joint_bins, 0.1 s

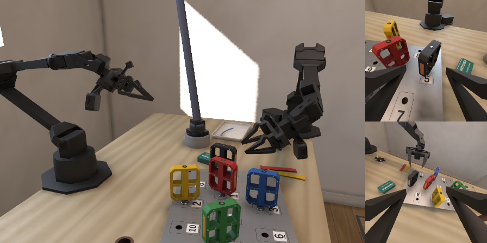R joints 46 -59 141 7 37 152, 223 -281 271, 55 67 -50, 83 -47 30, 66. L joints 44 36 73 60 67 82, 347 -29 127, -39 -73 -56, -88 47 0, 66. Camera 970 -539 466, -85 42 -32, 44 90 0

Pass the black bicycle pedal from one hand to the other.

128 128 128 128 128 128 255 131 130 127 129 126 128 255
